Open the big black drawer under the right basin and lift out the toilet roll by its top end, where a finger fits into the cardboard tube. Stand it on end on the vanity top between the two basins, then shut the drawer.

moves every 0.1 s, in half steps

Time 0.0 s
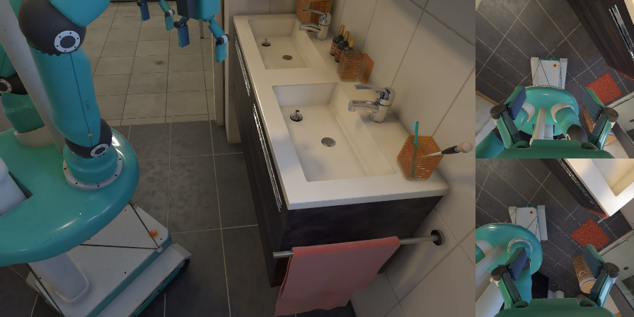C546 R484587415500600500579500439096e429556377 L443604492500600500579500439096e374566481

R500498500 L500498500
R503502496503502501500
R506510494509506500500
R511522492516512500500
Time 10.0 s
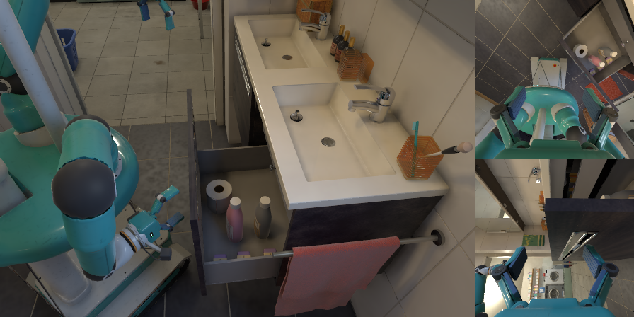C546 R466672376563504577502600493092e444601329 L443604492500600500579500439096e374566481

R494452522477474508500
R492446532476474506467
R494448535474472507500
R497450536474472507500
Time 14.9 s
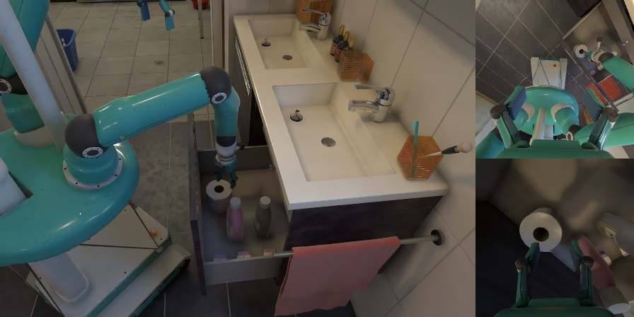C546 R495741451500600500583500444055e488614425 L443605492500600500579500439096e374566481

R500556500
R502536499
R502516499
R500502500
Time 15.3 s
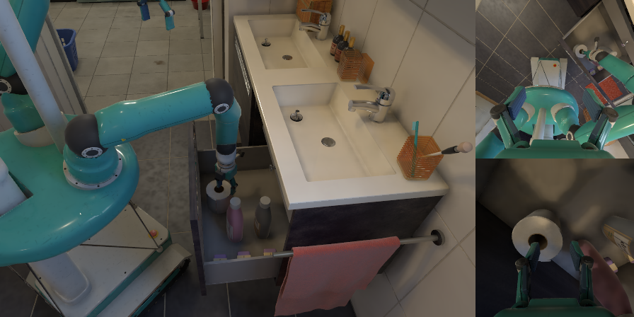C546 R495748451500600500583500444055e490623426 L443605492500600500579500439096e374566481

hold
hold
R499512498
R497528499
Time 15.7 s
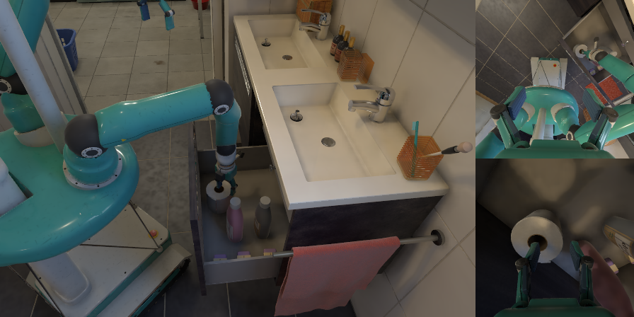C546 R495750451500600500583500444055e490624426 L443605492500600500579500439096e374566481

R497538499
R500538500
R499536498
R499530498
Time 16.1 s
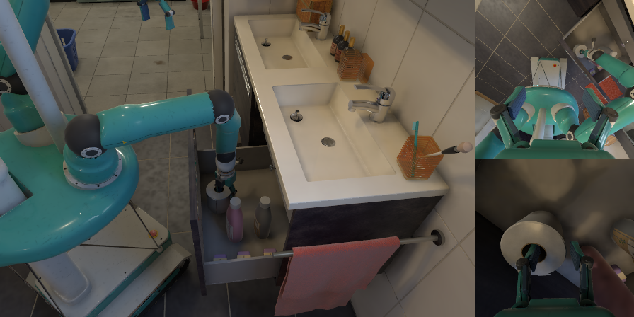C546 R495759451500600500583500444055e490632427 L443605492500600500579500439096e374566481

R500516500
hold
hold
R500496500500500500476
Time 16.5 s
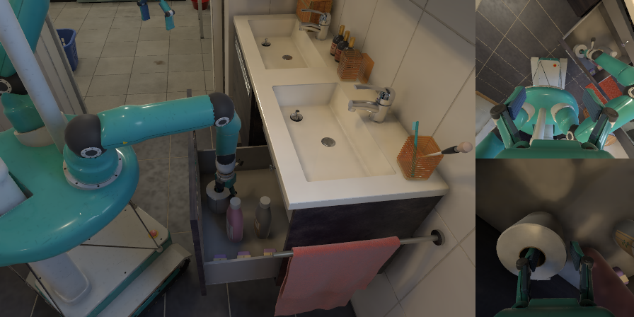C546 R495761451500600500583500444055e491634427 L443605492500600500579500439096e374566481

hold
hold
hold
hold
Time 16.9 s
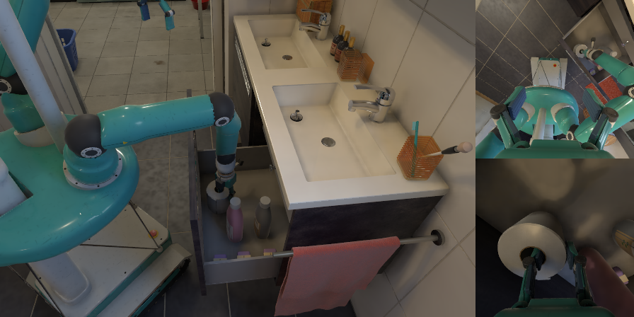C546 R495760451500600500583500444038e490634427 L443605492500600500579500439096e374566481

hold
hold
hold
hold
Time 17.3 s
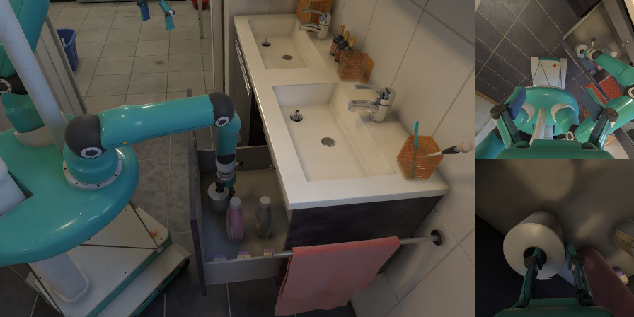C546 R495760451500600500583500444035e490634427 L443605492500600500579500439096e374566481

R500498500500500500494 L499496498
R500490500e500494500 L499488498e500492500
R500476500e500480500 L499476498e500478500
R499462498e500464500 L499462498e500464500
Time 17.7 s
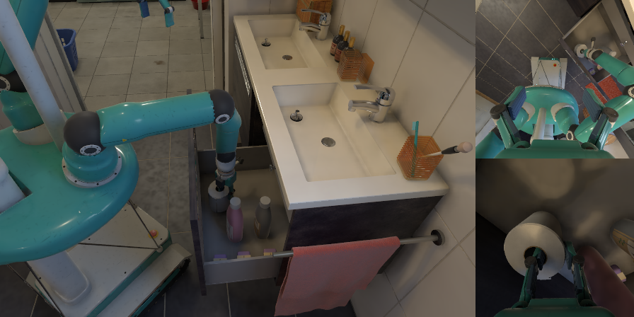C546 R495757451500600500583500444034e490632427 L443601492500600500579500439096e374564481

R499450498e500454500 L499450498e502460499
R500444500e500448500 L500446500e504460500
R500446500e500450500 L500450500e502460499
R497454499e500458500 L497456499e500458500
